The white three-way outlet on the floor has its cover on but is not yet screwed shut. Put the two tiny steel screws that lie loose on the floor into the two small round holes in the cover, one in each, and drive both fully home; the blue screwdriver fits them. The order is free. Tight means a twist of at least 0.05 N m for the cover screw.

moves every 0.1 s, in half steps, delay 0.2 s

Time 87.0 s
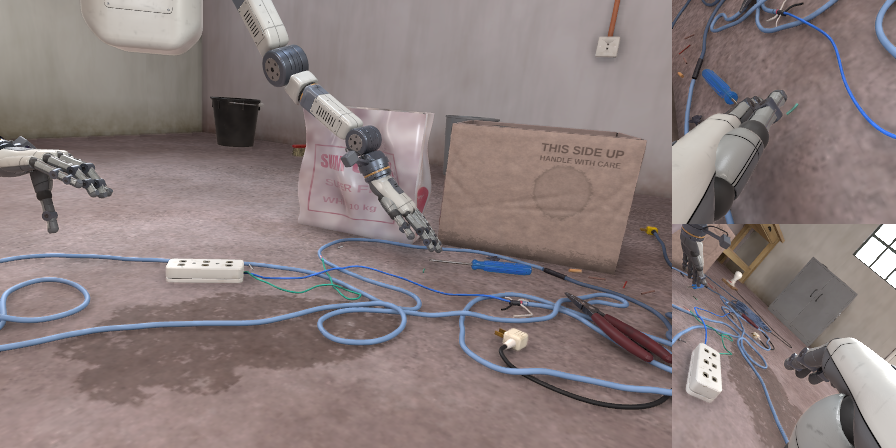C515 R399554437558580486580441492096t515488623i521606624m504606625r487607622l472604602e325477472 L532576489488599505411487543030t557396574i527357597m504346602r482355597l460377585e470488530

L499506503
L498512505501498502500
L500516504
L502518504
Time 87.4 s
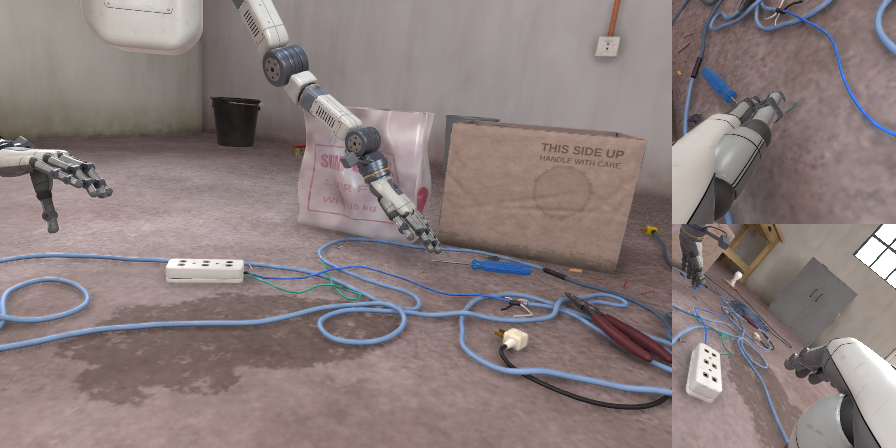C515 R399554437558580486580441492096t515488623i521606624m504606625r487607622l472604602e325477472 L532577489488599506411487543030t555396574i527357597m504346602r482355597l460377585e470488530

L503512501
L502504499
hold
hold
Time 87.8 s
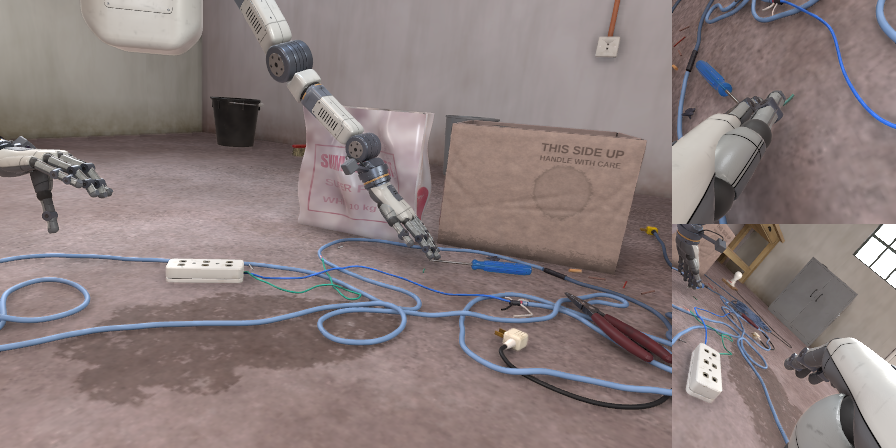C515 R399554437558580486580441492096t515488623i521606624m504606625r487607622l472604602e325477472 L532580490487599506410486542030t555396574i527357597m504346602r482355597l460377585e473486526

L498504501
L496506502501500502500
L499506503
L499506503
L496504500
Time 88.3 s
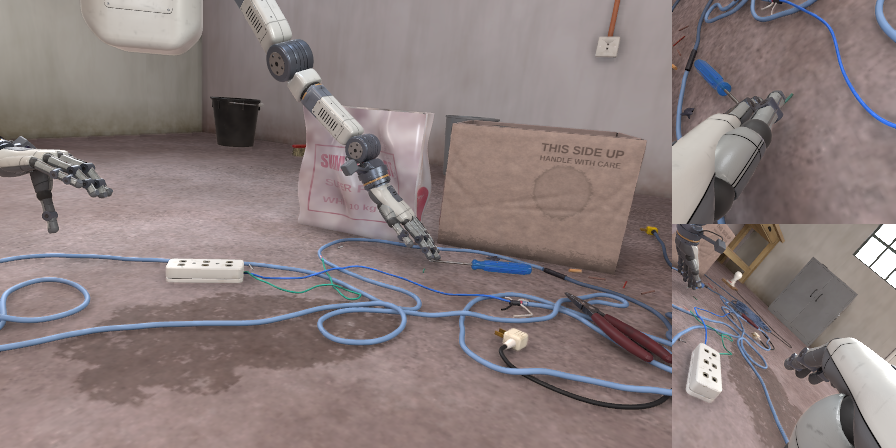C515 R399554437558580486580441492096t515488623i521606624m504606625r487607622l472604602e325477472 L531581490487599506410486542030t555396574i527357597m504346601r482355597l460377585e473486525

L491500500
L488500502501500502500
L483500502502502504500
L481498503
